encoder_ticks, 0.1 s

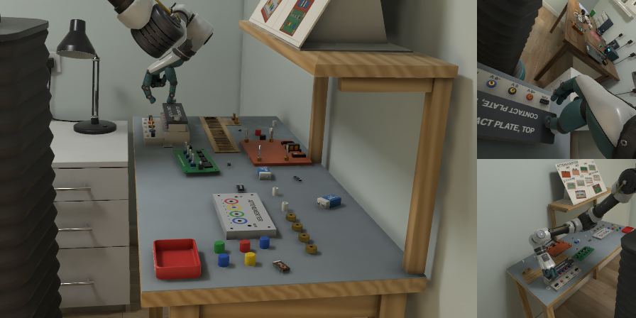R joints 6 45 89 81 -93 -85, 362 -388 82, 0 0 -100, 5 100 0, 33, tips 19 20 125, 24 68 126, 7 68 125, -10 40 66, -22 39 59. Torso joints 448. Base. Camera -1394 -603 474, 95 -1 -31, 0 -100 4
2120,2554,3057,2973,989,1077,33,19,20,125,24,68,126,7,68,125,-10,40,66,-22,39,59,448,0,0,2048

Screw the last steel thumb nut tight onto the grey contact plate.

2156,2524,3032,2943,949,1051,23,18,30,123,24,68,126,7,68,126,-10,40,66,-21,38,59,448,0,0,2048
